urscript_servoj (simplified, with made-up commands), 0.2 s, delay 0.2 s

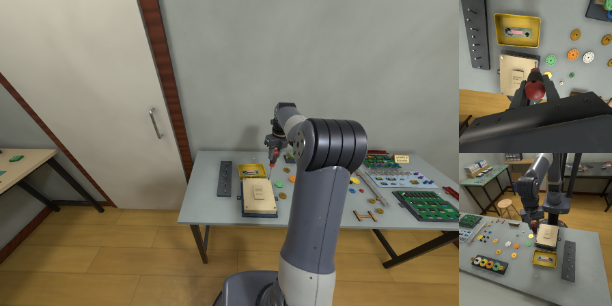R joints 6 37 63 0 80 -31, 580 -51 1027, 1 -1 -100, 43 -90 1, 32. Torso joints 469. Base. Camera 26 155 1505, 77 1 -64, 2 -100 0
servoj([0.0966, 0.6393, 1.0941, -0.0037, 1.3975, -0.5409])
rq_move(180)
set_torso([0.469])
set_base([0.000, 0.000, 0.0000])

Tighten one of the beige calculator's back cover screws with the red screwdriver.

servoj([0.1036, 0.6433, 1.1005, 0.0030, 1.3906, 0.3889])
rq_move(201)
